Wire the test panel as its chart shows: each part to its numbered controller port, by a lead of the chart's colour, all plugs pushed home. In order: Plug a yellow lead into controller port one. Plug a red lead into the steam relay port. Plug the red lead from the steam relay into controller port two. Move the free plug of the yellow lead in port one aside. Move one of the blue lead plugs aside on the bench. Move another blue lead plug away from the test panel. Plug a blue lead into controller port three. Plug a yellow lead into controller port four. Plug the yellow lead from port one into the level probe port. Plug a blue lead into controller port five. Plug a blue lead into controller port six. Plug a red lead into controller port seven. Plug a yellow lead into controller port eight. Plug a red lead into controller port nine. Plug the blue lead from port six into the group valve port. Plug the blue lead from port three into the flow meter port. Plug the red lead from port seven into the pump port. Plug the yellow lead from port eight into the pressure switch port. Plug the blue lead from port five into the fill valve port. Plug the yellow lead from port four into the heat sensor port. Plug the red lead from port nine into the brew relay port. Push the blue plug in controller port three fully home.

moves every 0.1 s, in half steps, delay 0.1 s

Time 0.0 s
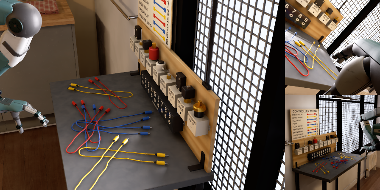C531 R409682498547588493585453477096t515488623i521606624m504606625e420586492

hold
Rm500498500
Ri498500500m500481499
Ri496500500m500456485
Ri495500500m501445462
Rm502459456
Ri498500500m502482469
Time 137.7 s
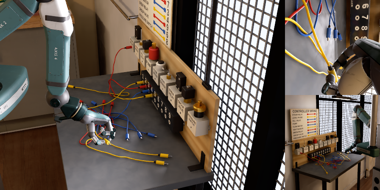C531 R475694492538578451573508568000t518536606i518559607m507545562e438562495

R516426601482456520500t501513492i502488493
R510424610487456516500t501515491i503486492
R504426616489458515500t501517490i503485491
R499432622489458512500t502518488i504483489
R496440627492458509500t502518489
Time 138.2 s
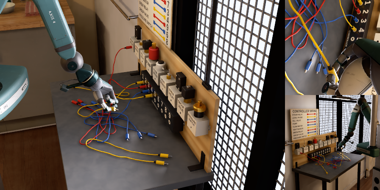C531 R478676518544578455540528587000t518537606i519559607m507545562e416544506

R488452634492460506500
R482460636494462505500
R479466639495464504500
R479468641497464503500
R477470643497466503500
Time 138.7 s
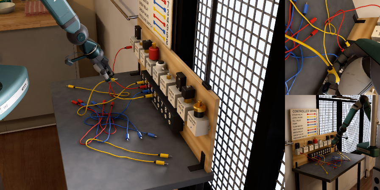C531 R475664550554577467508535593000t518537605i518559607m507545562e404540513

R476468641497466503500
R476468641495468504500
R476470641497470503500
R477472643497472503500
R477474643496472501500
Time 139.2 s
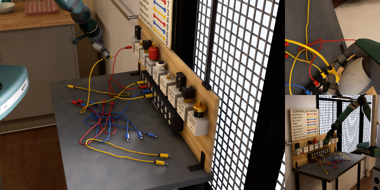C531 R470656585560577479481539590000t518537605i518559607m507545562e402542523

R480482643496474501500
R480490643497476500500
R481500645500480500500
R483508643500482500500
R490520643500484500500
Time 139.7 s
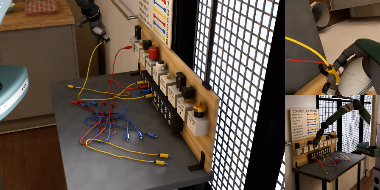C531 R466653621563577489463542583000t518537605i518559607m507545562e404551539

R502528625500488500500
R528542550500500500500
R555552466503512500500
R569552410504520499500
R568544403503520500500t502514492i503486491
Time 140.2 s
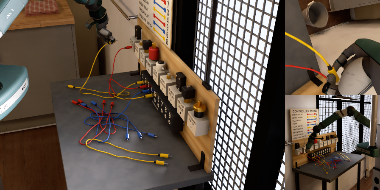C531 R472662633562578489462542582000t518538605i518559607m507545563e410566553

R564538427500516500500t502511494i502488493
R563534454499512498500
R553526480t502508496i502491495m500501499
R540516498t501507497i502492496
R521508503497500500500
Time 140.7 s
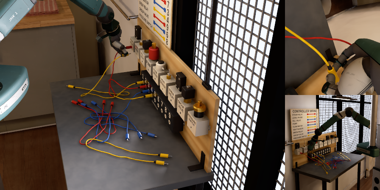C531 R487671620561577483471542586000t519537606i518559607m507545562e418568549

Rm500500501
R502498499500500500500
hold
hold
R504500502497496500500
